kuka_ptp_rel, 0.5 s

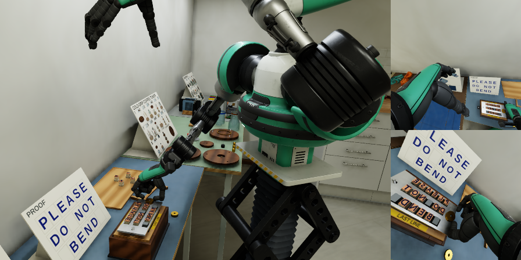R joints 12 42 -53 125 -5 -92 88, 353 -160 84, 1 0 -100, 87 -49 1, 16, tips 17 25 106, 17 68 108, 6 44 74, -10 40 66, -21 39 59. L joints 103 43 -56 105 83 -95 68, 452 83 596, 0 -35 -94, -100 0 0, 96, tips 15 12 123, 21 -106 124, 4 -106 125, -13 -107 122, -28 -104 102. Torso joints 346. Base. Camera 524 677 611, -34 -89 -31, -94 34 6

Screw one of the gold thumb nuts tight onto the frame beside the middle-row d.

R: PTP_REL {A1 2.41, A2 -4.68, A3 -0.87, A4 -3.31, A5 -0.84, A6 -1.51, A7 -1.48}
R: SET_thumb({thumb_x 1.4, thumb_y 1.0, thumb_z -0.3})
R: SET_index({index_x 0.9, index_y 1.5, index_z 0.3})
L: PTP_REL {A1 -0.18, A2 0.25, A3 0.06, A4 -0.12, A5 0.05, A6 0.16, A7 -0.32}
